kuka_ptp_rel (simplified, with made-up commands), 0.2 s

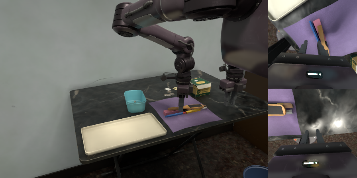R joints 51 51 -84 112 -75 -31 -32, 339 -185 812, 0 -1 -100, -2 -100 1, 26. L joints 77 18 -111 94 -66 -14 44, 398 44 811, 0 0 -100, 86 -51 0, 35. Torso joints 786. Base. Camera -281 505 1272, 86 -29 -42, -33 -94 -3

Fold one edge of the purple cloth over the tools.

R: PTP_REL {A1 0.73, A2 -1.87, A3 -1.89, A4 0.02, A5 0.23, A6 -0.69, A7 2.12}
L: PTP_REL {A1 0.68, A2 1.79, A3 -2.06, A4 3.40, A5 1.51, A6 -0.91, A7 -7.23}
